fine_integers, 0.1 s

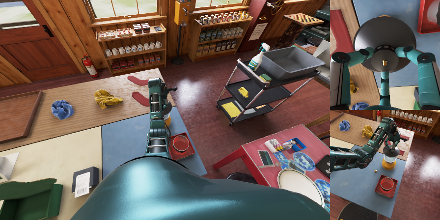R 604 -158 1058, 0 0 -100, -80 60 0, 48, tips 0 -32 152, 28 16 153, -28 16 152. Camera 99 -22 1710, 55 -18 -81, -31 -95 0
60353,-15823,105814,-14102,28062,38,4788,0,-3235,15204,2755,1590,15254,-2821,1629,15187

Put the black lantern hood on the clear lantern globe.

60355,-15815,105809,-14098,28064,48,3516,0,-3346,15207,2856,1591,15255,-2925,1631,15190
